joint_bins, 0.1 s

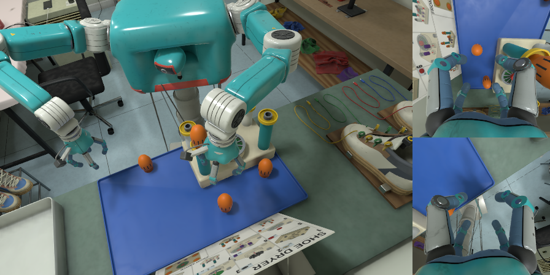R joints 104 74 -105 111 -75 69 23, 435 -300 964, 0 0 -100, -88 -47 -1, 66, tips 0 -40 123, 40 0 123, 0 40 123, -39 0 123. L joints 98 31 -71 54 -81 95 -70, 580 111 1055, 0 -8 -100, -42 -90 8, 68, tips 0 41 123, 41 0 123, 0 -40 123, -41 0 123. Torso joints 426. Base. Camera 917 101 1631, -61 -2 -80, 8 99 -9

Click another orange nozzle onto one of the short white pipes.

128 128 128 128 128 128 128 135 128 128 128 128 128 128 128 128 128 128 128 128 121 127 126 129 125 121 127 138 128 128 128 128 128 128 128 128 128 128 128 128 128 128 128 128
